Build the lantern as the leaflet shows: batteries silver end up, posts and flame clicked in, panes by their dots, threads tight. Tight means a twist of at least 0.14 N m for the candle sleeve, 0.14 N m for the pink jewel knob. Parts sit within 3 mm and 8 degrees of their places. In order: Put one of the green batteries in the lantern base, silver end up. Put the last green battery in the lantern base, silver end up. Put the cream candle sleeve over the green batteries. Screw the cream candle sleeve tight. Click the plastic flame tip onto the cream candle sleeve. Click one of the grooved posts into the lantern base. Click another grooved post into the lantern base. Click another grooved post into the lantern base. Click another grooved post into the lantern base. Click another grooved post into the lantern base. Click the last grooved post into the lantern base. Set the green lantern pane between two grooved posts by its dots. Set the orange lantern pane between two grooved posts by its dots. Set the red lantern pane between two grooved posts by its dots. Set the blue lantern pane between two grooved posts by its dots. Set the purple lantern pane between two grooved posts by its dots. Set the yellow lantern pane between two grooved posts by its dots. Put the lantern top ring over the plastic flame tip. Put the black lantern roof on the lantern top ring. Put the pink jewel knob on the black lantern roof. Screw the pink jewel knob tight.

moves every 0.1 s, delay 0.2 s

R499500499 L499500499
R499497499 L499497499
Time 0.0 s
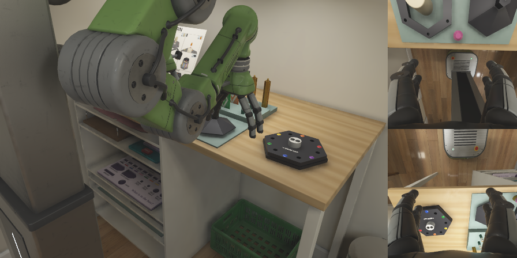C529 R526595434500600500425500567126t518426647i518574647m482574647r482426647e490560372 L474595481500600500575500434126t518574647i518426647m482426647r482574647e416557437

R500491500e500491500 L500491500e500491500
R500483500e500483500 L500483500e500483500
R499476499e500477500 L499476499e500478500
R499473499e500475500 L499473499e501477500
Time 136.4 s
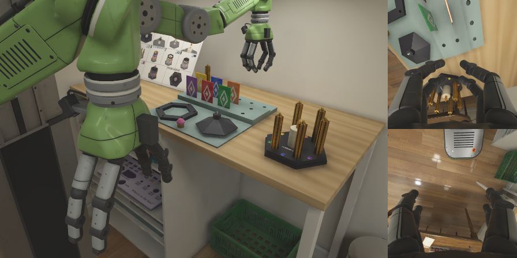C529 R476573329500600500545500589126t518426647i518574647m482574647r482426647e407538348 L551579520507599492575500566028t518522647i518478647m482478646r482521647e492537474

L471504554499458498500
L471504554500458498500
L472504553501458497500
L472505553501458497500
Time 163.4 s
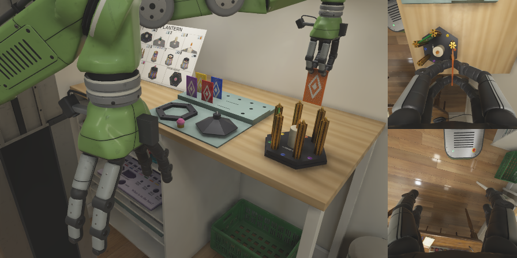C529 R476573329500600500545500589126t518426647i518574647m482574647r482426647e407538348 L590567463500600500569500573000t518506645i518494646m482494646r482506646e514516448

hold
hold
hold
hold
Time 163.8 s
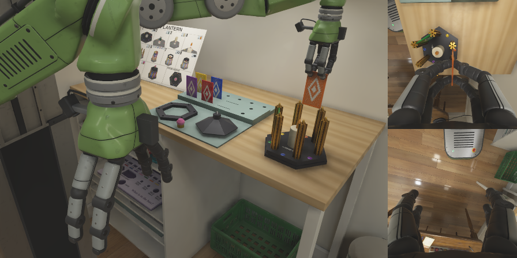C529 R476573329500600500545500589126t518426647i518574647m482574647r482426647e407538348 L590568463500600500569500573000t518506645i518494646m482494645r482506646e514516448

L498500500
L498501500
L498501499
L499502499
L499503499
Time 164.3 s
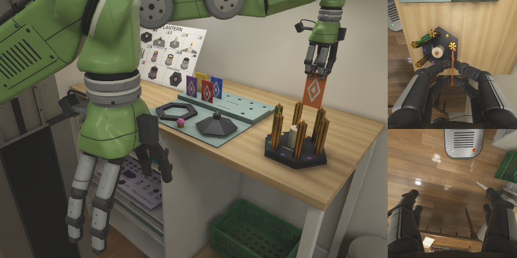C529 R476573329500600500545500589126t518426647i518574647m482574647r482426647e407538348 L589569463500600500569500573000t518506645i518494646m482494646r482506646e514517448

hold
L498499500
hold
hold
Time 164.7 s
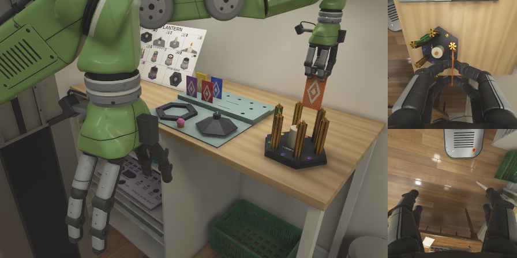C529 R476573329500600500545500589126t518426647i518574647m482574647r482426647e407538348 L590570463500600500569500573000t518506645i518494645m482494645r482506646e514517448

L498505499t500470479i500543463r500457464
L499514499
L499523500
L498528500
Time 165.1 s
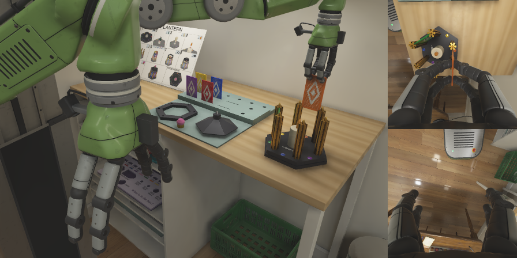C529 R476573329500600500545500589126t518426647i518574647m482574647r482426647e407538348 L590573463500600500569500573000t518506645i518494645m482494645r482506646e514519448

L498531500
L498531499
L498528499
L498524499
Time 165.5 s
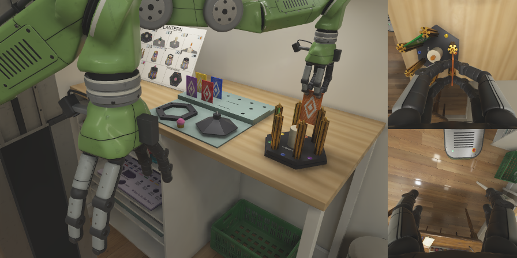C529 R476573329500600500545500589126t518426647i518574647m482574647r482426647e407538348 L590587463500600500569500573000t518506645i518494645m482494645r482506646e514525448

L499518500
L499513500t500477486i500535475m500535475r500465476
L499508499t500492496i500514494m500514494r500486494
L499505499t500501500i500500501m500500501r500500501
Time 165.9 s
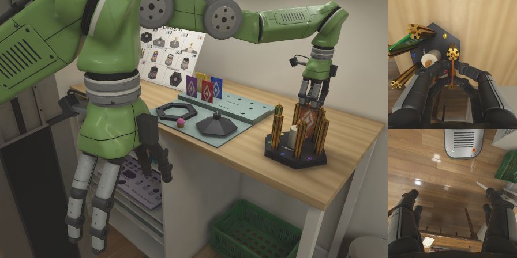C529 R476573329500600500545500589126t518426647i518574647m482574647r482426647e407538348 L589595463500600500569500573000t518506645i518494646m482494646r482506646e514529448

Lt500501500i500499500m500499500r500501500
Lt500501499i500499499m500499499r500501499
Lt500501499i500498499m500498499r500501499
Lt500503499i500496499m500497499r500503499
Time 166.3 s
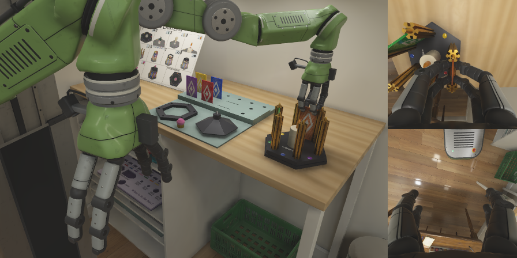C529 R476573329500600500545500589126t518426647i518574647m482574647r482426647e407538348 L589597463500600500569500573002t518509645i518492646m482492646r482509646e514529448

Lt500503500m500497500r500503500
L499492499t500502500i500498500m500497500r500503500
L498479499t500499500
L497464501
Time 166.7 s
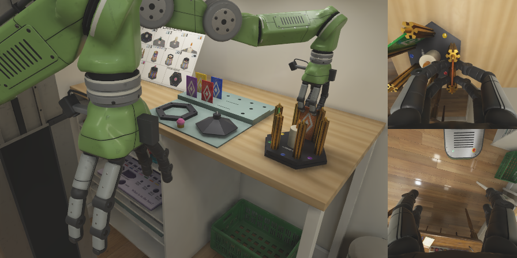C529 R477573329500600500545500589126t518426647i518574647m482574647r482426647e407538348 L590596463500600500569500573008t518512645i518489645m482489646r482512646e514529448

L496452502i500499500m500499500r500501500
L487453511t500502501i500498500m500498500
L474466526i500498501m500498501r500502501
L463483538500499501500t500503502i500497501m500498501
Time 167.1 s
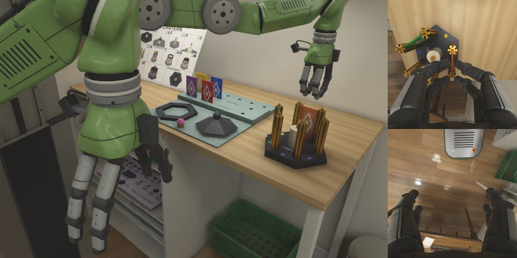C529 R476573329500600500545500589126t518426647i518574647m482574647r482426647e407538348 L588579465501600500569499573007t518511645i518488646m482487646r482513646e512524449

L457498544t500503501
L455507545r500501500
L455509545500499501500
L456509544
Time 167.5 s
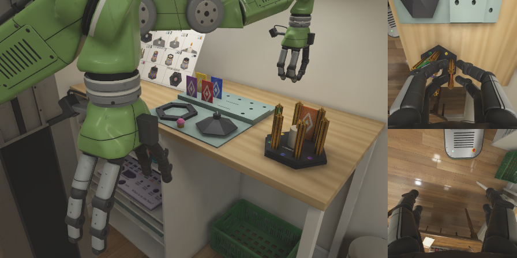C529 R476573329500600500545500589126t518426647i518574647m482574647r482426647e407538348 L570576482501600500568499573014t518515646i518485646m482486647r482514647e499527454

L456510545500499501500
L455510545
L455510545500499501500
L455510545
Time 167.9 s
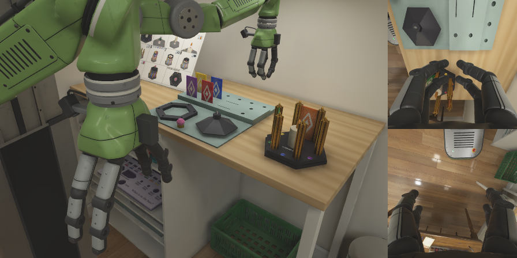C529 R476573329500600500545500589126t518426647i518574647m482574647r482426647e407538348 L551580500501600500567499574014t518515646i518485647m482486647r482515647e487531459

L456509545501499501500
L456509544501499501500
L456509544
L458510542
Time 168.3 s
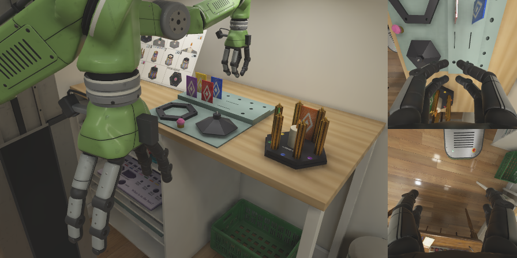C529 R476573329500600500545500589126t518426647i518574647m482574647r482426647e407538348 L530585522501600500566500575014t518515646i518485647m482486647r482515647e479533464

L460513541501499500500
L468517532
L481519519
L491515507
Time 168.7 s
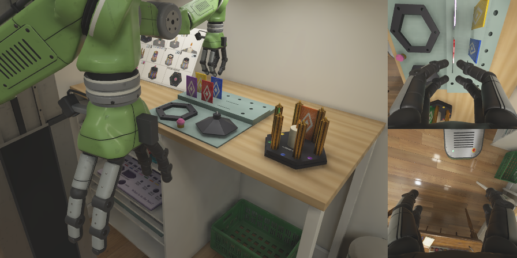C529 R476573329500600500545500589126t518426647i518574647m482574647r482426647e407538348 L514592537501600500565500576014t518515646i518485647m482486647r482515647e474534471

L497507501
L499501499
Le501487501
hold
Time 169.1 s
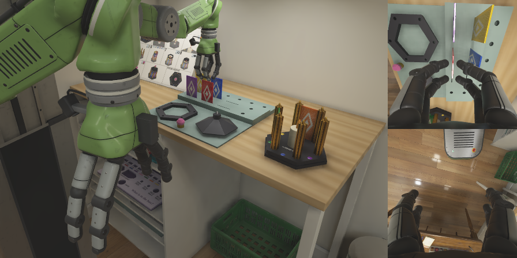C529 R476573329500600500545500589126t518426647i518574647m482574647r482426647e407538348 L513595538501600500565499576014t518515646i518485647m482486647r482515647e473536472

hold
hold
L499504500500499500500
L500509500500498500500
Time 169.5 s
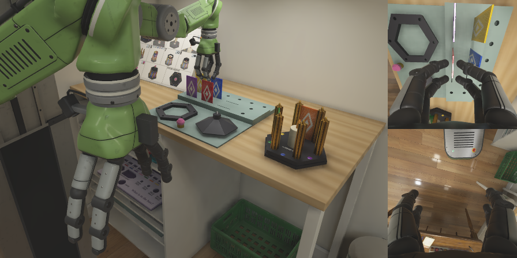C529 R476573329500600500545500589126t518426647i518574647m482574647r482426647e407538348 L513595538501600500565499576014t518515646i518485647m482486647r482515647e473535472

L500511500
L499510500t500498500i500503500m500503500r500497500
L499508499t500495500i500505500m500505500r500495500
L499504499m500505500r500495500
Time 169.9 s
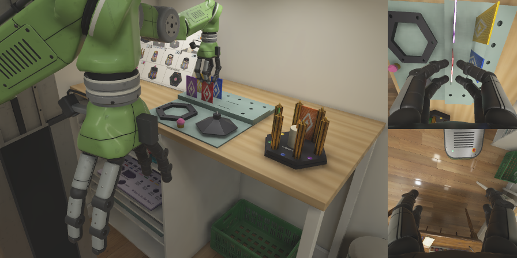C529 R476573329500600500545500589126t518426647i518574647m482574647r482426647e407538348 L513600538500600500564500577012t518514646i518486647m482487647r482514647e473537472

L499501499t500495500i500505500m500505500r500495500
Lt500495500i500505500m500505500r500495500
Lt500495500i500505500m500505500r500495500e501490502
Lt500495497i500508496m500509496r500491496e501490502
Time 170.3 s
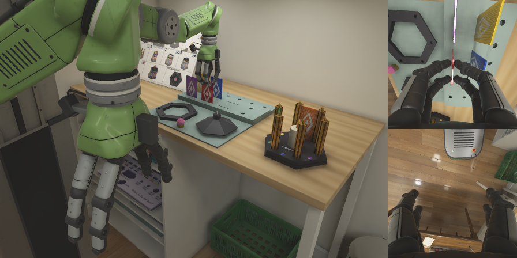C529 R476573329500600500545500589126t518426647i518574647m482574647r482426647e407538348 L513601538500600500564500577001t518508647i518492647m482491647r482508647e473538472

Re500501500 Lt500482490i500527484m500528483r500473484e501494501
Lt500471480i500540468m500542467r500460468
Lt500468477i500543464m500545462r500456463
Lm500544463r500457464
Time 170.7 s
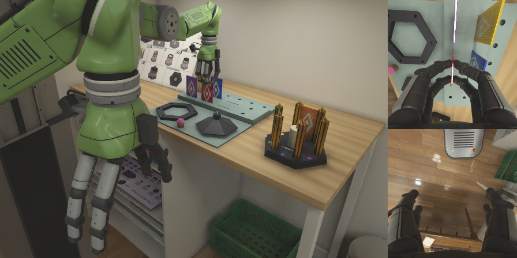C529 R476573329500600500545500589126t518426647i518574647m482574647r482426647e407538348 L513601538500600500564500577000t518506645i518494645m482494646r482506646e473535472

Li500542465
hold
L499497500
L499487500
L499475499
L499464498
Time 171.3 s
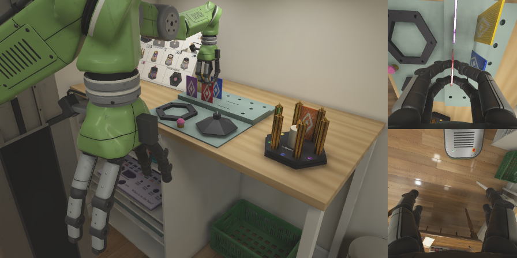C529 R476573329500600500545500589126t518426647i518574647m482574647r482426647e407538348 L513599538500600500564500577000t518506645i518494645m482494646r482506645e473535472

L502457496500498500500
L511456486499492501500
L521459474499484501500
L530469463500477500500
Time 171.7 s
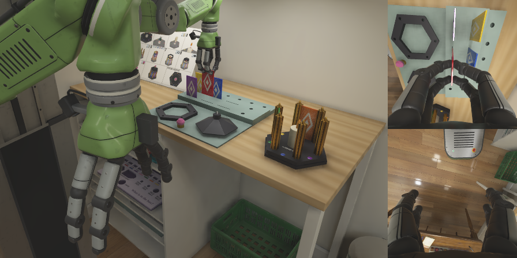C529 R476573329500600500545500589126t518426647i518574647m482574647r482426647e407538348 L514584537501600501562499578000t518506645i518494645m482494646r482506645e474528471

L535480456500473500500
L537486453499471500500
L537487454499471500500
L537487454499471500500
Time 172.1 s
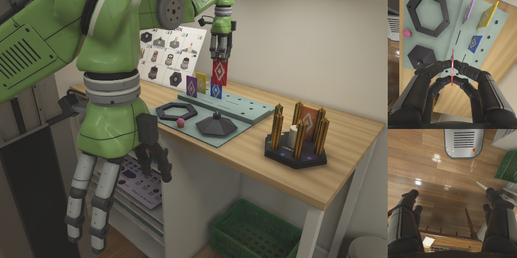C529 R476573329500600500545500589126t518426647i518574647m482574647r482426647e407538348 L530572519500600501526499597000t518506645i518494645m482494646r482506645e478527464

L537487454499471499500
L537487454499472499500
L537487454499472499500
L537487454499471499500
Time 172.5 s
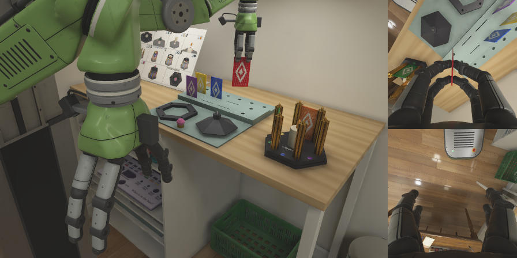C529 R476573329500600500545500589126t518426647i518574647m482574647r482426647e407538348 L548567500500600501483499599000t518506645i518494645m482494646r482506645e486527459

L536486454499471500500
L536486454500471500500
L536486454500472499500t500470479m500544463
L536486454499472498500
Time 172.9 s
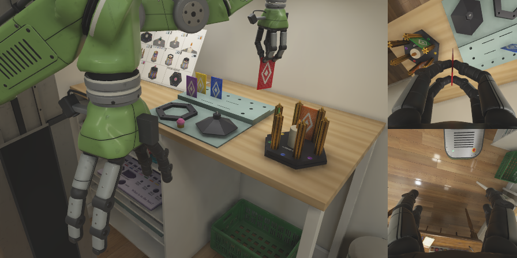C529 R476573329500600500545500589126t518426647i518574647m482574647r482426647e407538348 L563562483499600500448499585000t518506645i518494645m482494646r482506645e498525454

L535486455499472499500
L535486455500471499500
L535489456500471499500
L531499461500474498500
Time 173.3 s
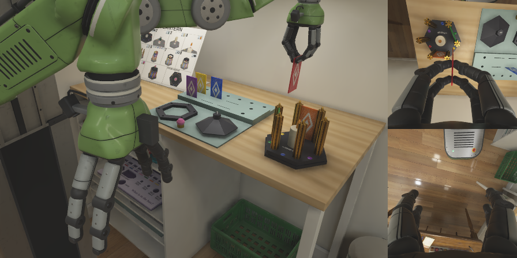C529 R476573329500600500545500589126t518426647i518574647m482574647r482426647e407538348 L582556462499600500414499551000t518506645i518494645m482494646r482506645e512521448

L525511468500479498500
L514519480499488498500
L505520492
L499512500
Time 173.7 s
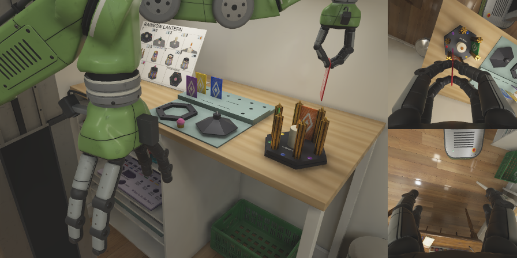C529 R476573329500600500545500589126t518426647i518574647m482574647r482426647e407538348 L593559449499600501403499524000t518506645i518494645m482494646r482506645e522523442

L497503501
hold
hold
L498503500
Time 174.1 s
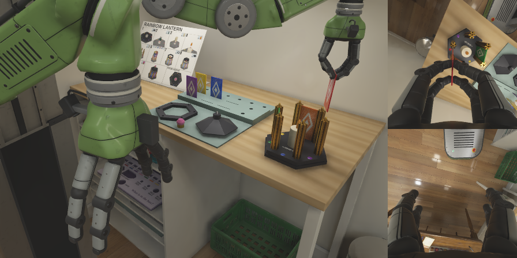C529 R476573329500600500545500589126t518426647i518574647m482574647r482426647e407538348 L594564448500600500403500523000t518506645i518494645m482494646r482506645e521526442

L498507501500500499500
L498508502
R498499500 L498506501
L498504500
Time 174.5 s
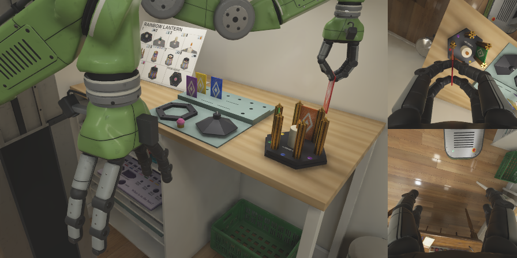C529 R476573329500600500545500589126t518426647i518574647m482574647r482426647e407538348 L594566448501600500403501523000t518506645i518494645m482494646r482506645e520528442

L498503500
L498501499
hold
hold
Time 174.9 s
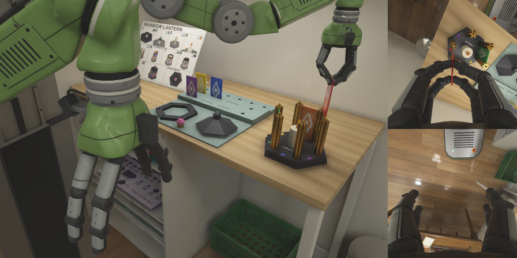C529 R476572329500600500545500589126t518426647i518574647m482574647r482426647e407538348 L594568449501600500403501523000t518506645i518494645m482494646r482506645e520529442

hold
hold
hold
L497499500
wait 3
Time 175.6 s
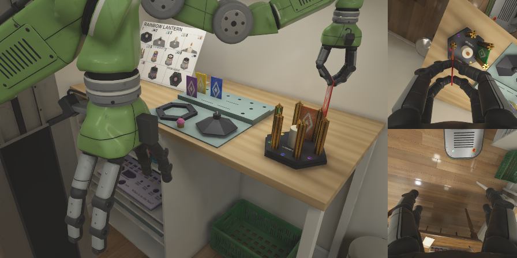C529 R476572329500600500545500589126t518426647i518574647m482574647r482426647e407538348 L594568449501600500403501523000t518506645i518494645m482494646r482506645e520530442

L499499499
L499500499
L498501499
L498501500
L498502500
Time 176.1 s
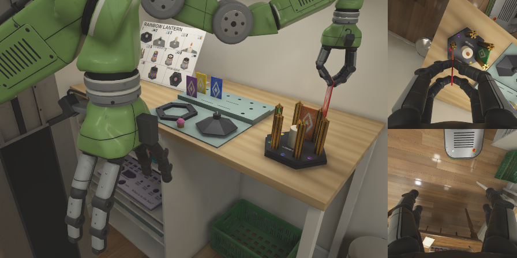C529 R476573329500600500545500589126t518426647i518574647m482574647r482426647e407538348 L594569448501600500403501523000t518506645i518494645m482494646r482506645e520530442

L499502500
hold
L498499499
hold
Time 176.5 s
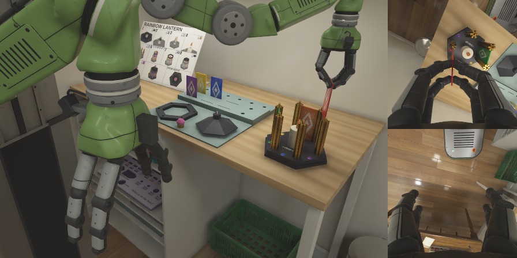C529 R476572329500600500545500589126t518426647i518574647m482574647r482426647e407538348 L594570448501600500403501523000t518506645i518494645m482494646r482506645e520530442

hold
L498505500
L498514500
L498522500
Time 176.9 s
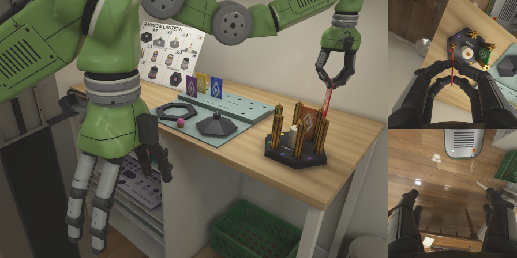C529 R476572329500600500545500589126t518426647i518574647m482574647r482426647e407538348 L594572448501600500403501523000t518506645i518494645m482494646r482506645e519531442

L499527500
L499531499i500542466m500544462
L498531499
L497529499
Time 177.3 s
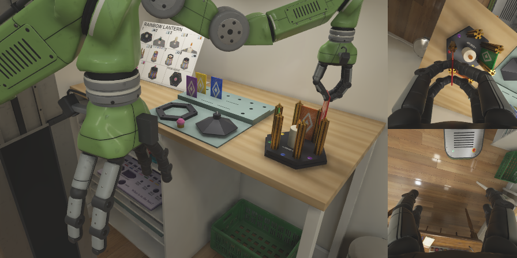C529 R476572329500600500545500589126t518426647i518574647m482574647r482426647e407538348 L594585448501600500403501523000t518506645i518494645m482494646r482506645e518535442

L498525500
L498518500
L498512500t500477486i500534477m500536474r500465476
L498509500500500499500t500492496i500513494m500514493r500487494
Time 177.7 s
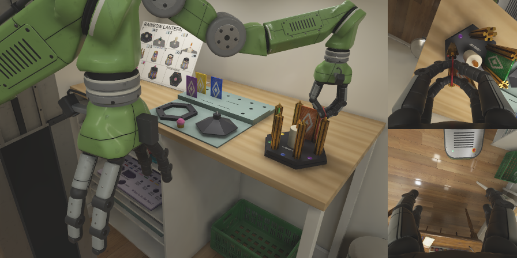C529 R476572329500600500545500589126t518426647i518574647m482574647r482426647e407538348 L594595448501600500403501523000t518506645i518494645m482494646r482506645e516538442

L498505500t500501500i500500501m500500501r500500501
Lt500501500i500499500m500499500r500501500
Lt500501499i500499499m500499499r500501499
Lt500501499i500499499m500499499r500501499
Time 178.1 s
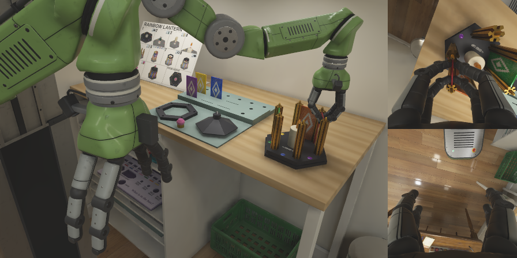C529 R476572329500600500545500589126t518426647i518574647m482574647r482426647e407538348 L593597448502600500403502523000t518508646i518492646m482492647r482508647e516539442

Lt500504499i500497499m500497499r500503499
Lt500503500i500497500m500497500r500504500
L499493500t500501500i500497500m500497500r500502500
L499481499501500501500i500499500
